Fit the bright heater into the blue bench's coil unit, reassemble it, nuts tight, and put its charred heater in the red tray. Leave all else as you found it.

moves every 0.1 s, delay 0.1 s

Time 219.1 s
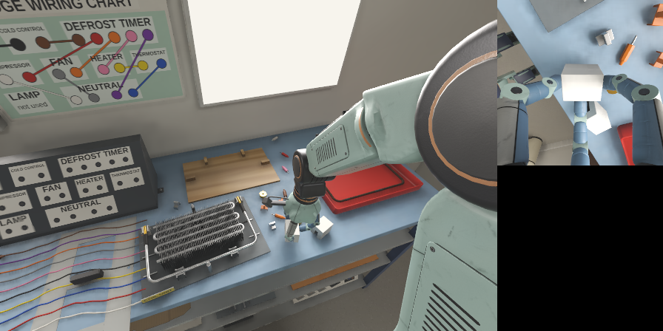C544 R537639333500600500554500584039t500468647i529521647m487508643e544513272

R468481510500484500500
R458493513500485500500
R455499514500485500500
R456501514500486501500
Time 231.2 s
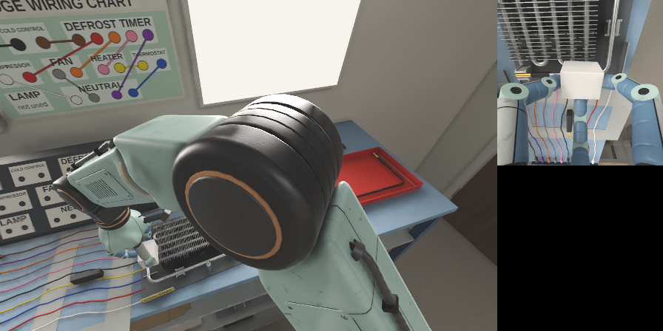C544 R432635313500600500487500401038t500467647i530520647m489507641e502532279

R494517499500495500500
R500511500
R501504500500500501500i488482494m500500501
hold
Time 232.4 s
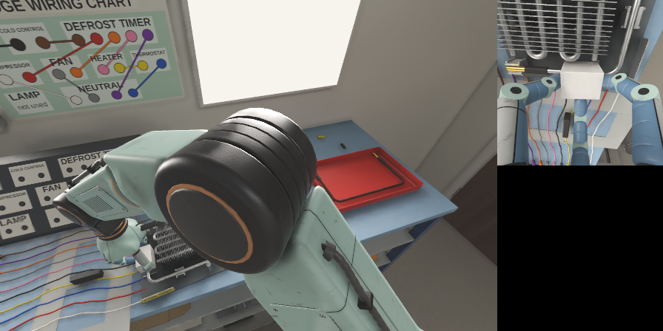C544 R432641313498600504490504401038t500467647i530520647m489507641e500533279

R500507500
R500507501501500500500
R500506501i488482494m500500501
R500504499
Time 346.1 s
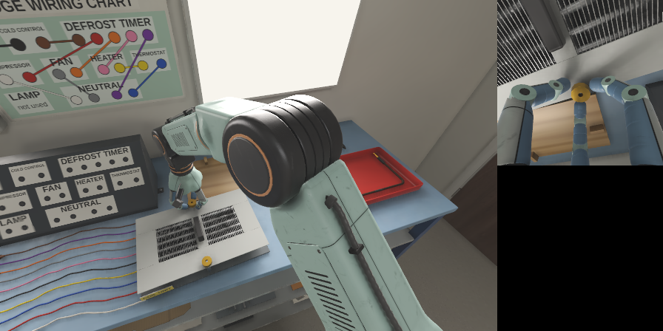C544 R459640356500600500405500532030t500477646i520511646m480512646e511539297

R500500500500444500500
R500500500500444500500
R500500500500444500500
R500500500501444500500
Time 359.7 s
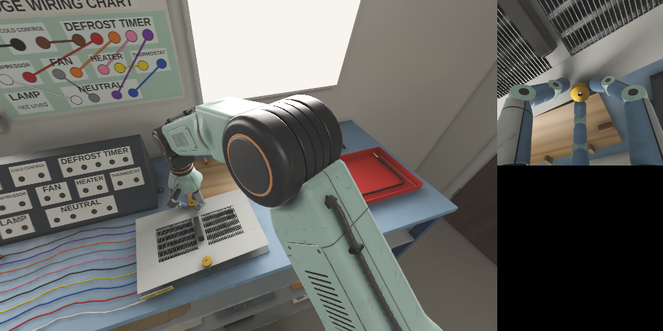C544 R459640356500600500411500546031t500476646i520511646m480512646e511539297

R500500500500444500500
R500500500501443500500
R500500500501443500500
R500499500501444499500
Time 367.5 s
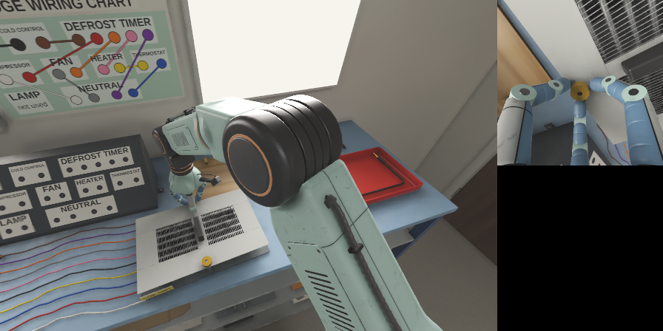C544 R459640356500600500454500411030t500477646i520512646m480511646e511539297

R500500500501444500500
R500500500500445500500
R500500500500447499500
R500500500501467500500
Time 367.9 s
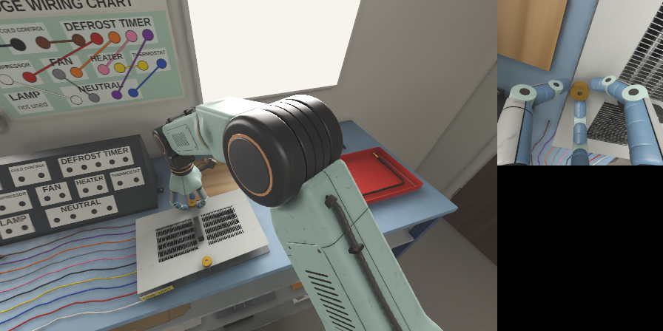C544 R459640356500600500534500406030t500477646i520512646m480511646e510539297

R500500500500488500500
R500500500500498500500
hold
hold
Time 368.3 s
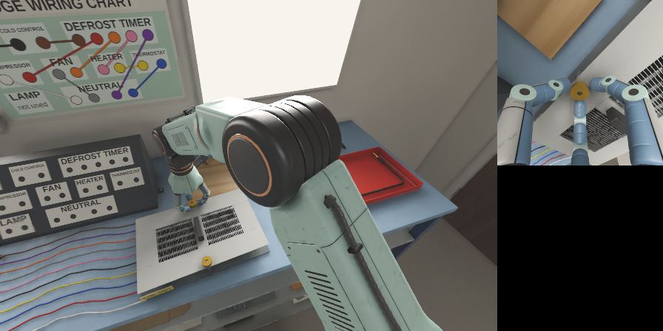C544 R459640356500600500552500415030t500477646i520512646m480511646e511539297

R500499500500501500500t500504500i496498500m504498500
R500499500500503500500
R500500500500509500500t500504500
R500500500500516500500i496498500m504498500
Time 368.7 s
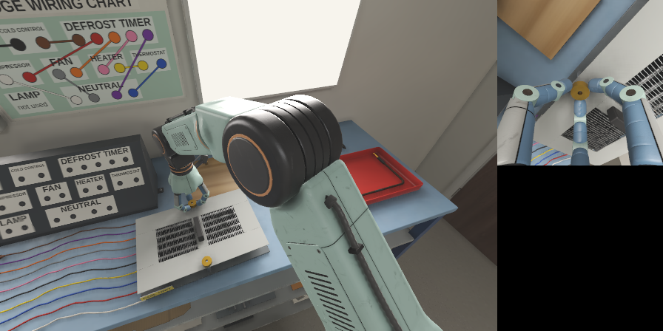C544 R459640356500600500547500412024t500480647i517510646m483510646e511539297

R500500500500531500500t500499500i501500500m504498500
R500500500499546500500t500503499i496498499m503498499
R500500500499552500500t500508497i490495495m509493495
R500501501500553500500t500514494i484491492m514489491
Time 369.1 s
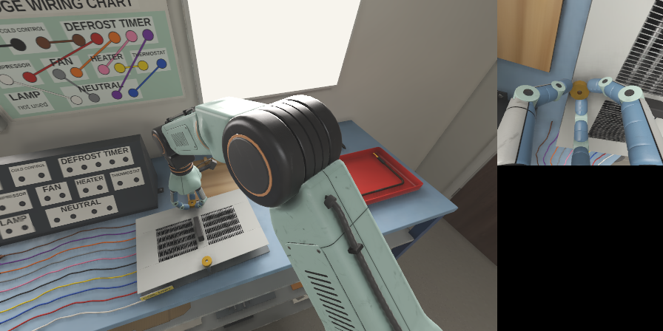C544 R459640356500600500489500401021t500481646i516509646m485511647e511539297

R500500500500553500500i485491491m515489490
R500500500500554500500
R501500501500553500500
R501499500500553500500t500513494
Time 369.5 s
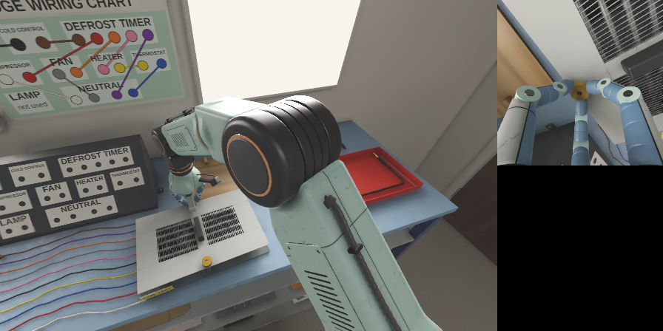C544 R459640356500600500421500438019t500482646i514509646m486510646e510539297

R501500500499554501500
R501500500499554501500
R501499500500553500500
R500499500500554500500
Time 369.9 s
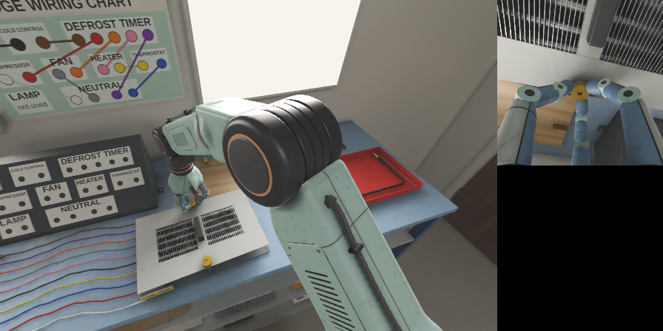C544 R459640356500600501402500522019t500482646i514509646m486511646e511539297

R501499500499554500500
R501499500499554501500
R500500499500554500500m513488491
R500499499500554500500
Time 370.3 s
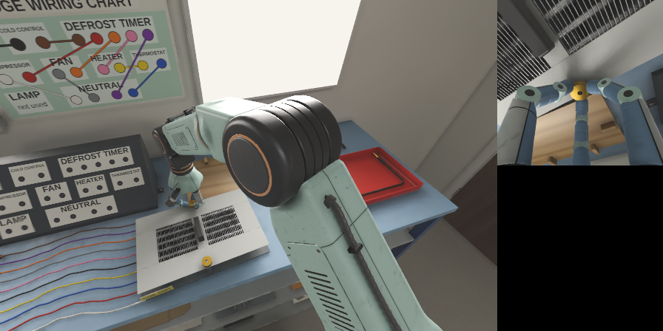C544 R459640356500600500440500580019t500482646i515509646m486511646e510539297

R500499499500553500500
R500499499500552501500
R500499499500546501500
R500499500499540500500
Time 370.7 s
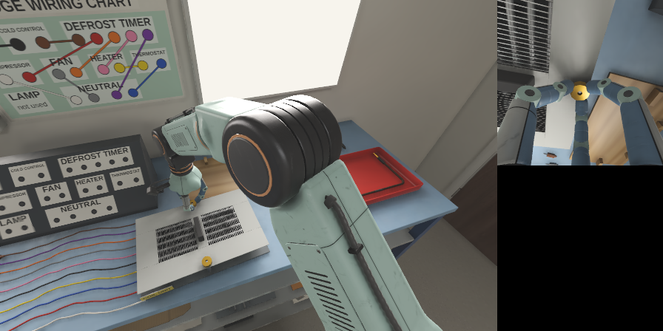C544 R459640356500600500512500599019t500482646i515509646m486511646e511539297

R500499500499537500500
R500499499500537500500t500510495i489492494m511489493
R500499499500536500500t500509496i491494495m508490495
R500499499500536500500
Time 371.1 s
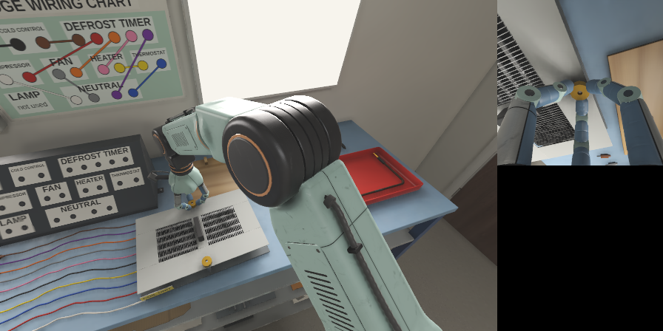C544 R459640356500600500567500574020t500482646i516508646m487511646e510539297

R499499500500537500500t500510495i488494494m509488494
R499499500500537500500t500512495i486493493m510487493
R499500501500537500500t500513494i483493491m512488492
R500500501500535500500i482495491m513489492
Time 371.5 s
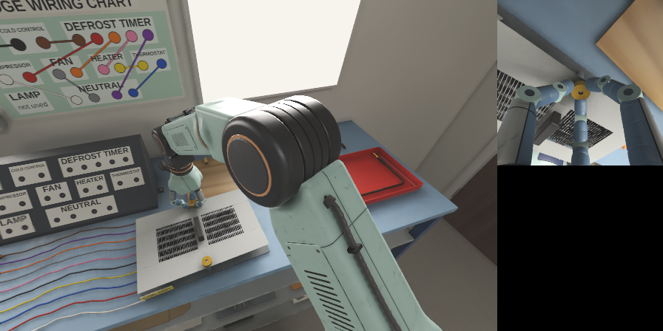C544 R459640356500600500594500535019t500483646i517505646m486510646e510539297

R500500500500527500500t500508496i487501495m508490495
R500499500500518500500t500509496i485503495m509487494
R501499500500513500500t500510495i482502493m510485492
R500500500500499500500t500511494i480502492m511483491
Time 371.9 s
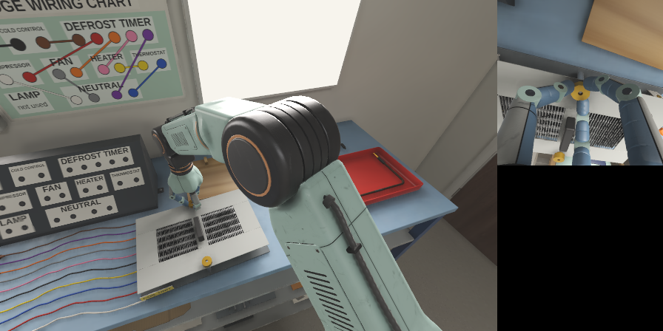C544 R459640356500600500600500505019t500483646i517503645m487512646e510539297

Ri480503492
Ri480503492m510483492
Rt500511495i480503492m511483491
hold
R500500499500501500500t500510495i483500492m512488492
R500499499t500504498i493500497m505493497
Rt500499500i501500500m499500500
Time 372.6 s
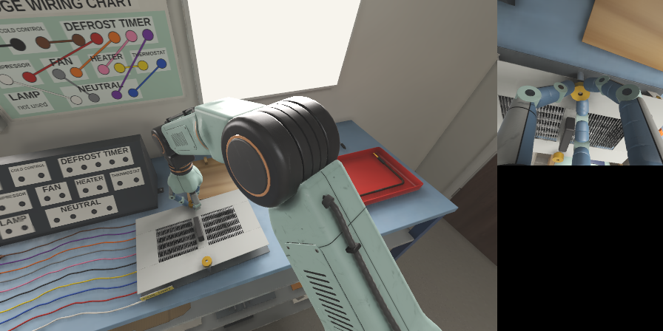C544 R459640356500600499600500510020t500483645i517504645m486512646e510539297

R501499500501500501500t500497500i502502500m497501500
Rt500496500i503503500m496501500
Rt500486500i510510500m487505500
Rt500476500i520516500m479509500
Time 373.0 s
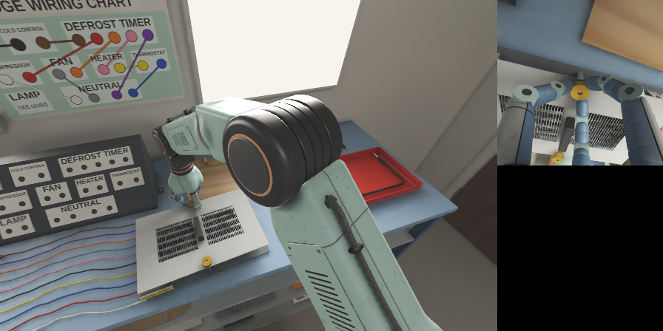C544 R459640356500600500600500510030t500477646i521508646m481514646e511539297

R500494500t500480501i517514501
R500485500i510508501
R501475498m495502500
R503466495i501501500m498500500
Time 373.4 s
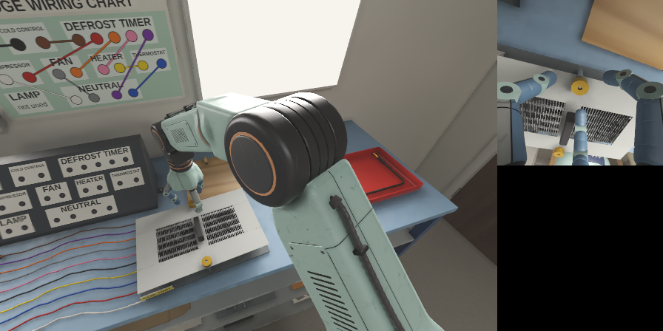C544 R459634356500600500600500510069t500457647i537521647m464522646e512537295

R511464487i500501500
R520467477
R526471470
R528474467
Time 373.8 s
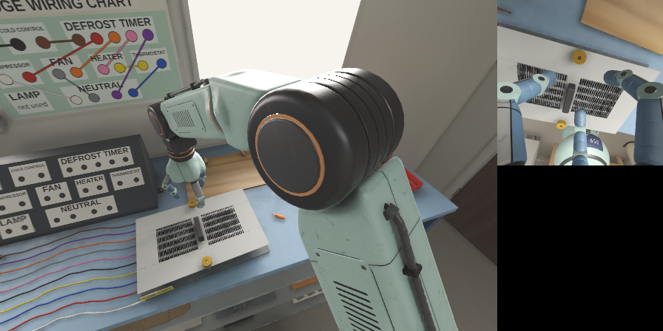C544 R467620347499600501600501510070t500457647i537521647m463521646e521525285

R527476468
R525477469
R521481474
R517486480
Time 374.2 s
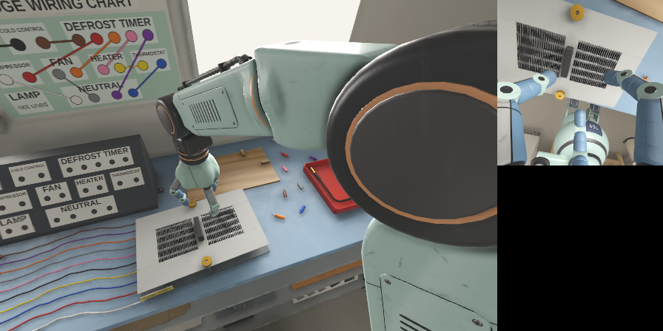C544 R477610334499600501600501510070t500457647i537521647m463521646e532516273

R510492488
hold
hold
hold
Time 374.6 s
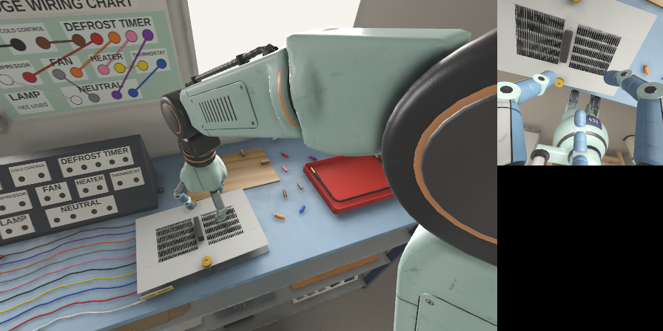C544 R479608330500600500600500510070t500457647i537521647m463521646e535514270

hold
hold
hold
hold
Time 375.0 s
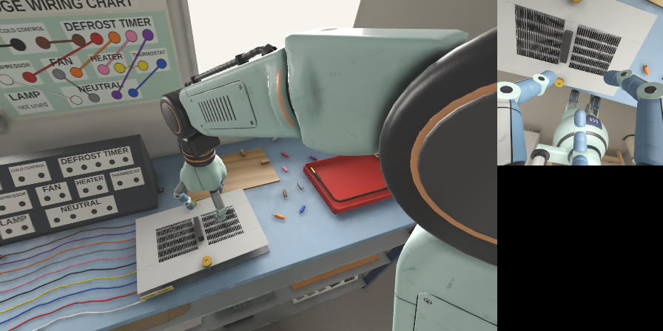C544 R479608330500600500600500510070t500457647i537521647m463521646e535514270

hold
hold
hold
hold
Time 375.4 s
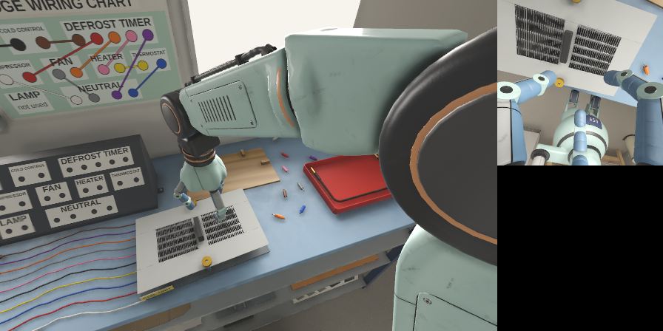C544 R479608331500600500600500510070t500457647i537521647m463521646e535514270

done
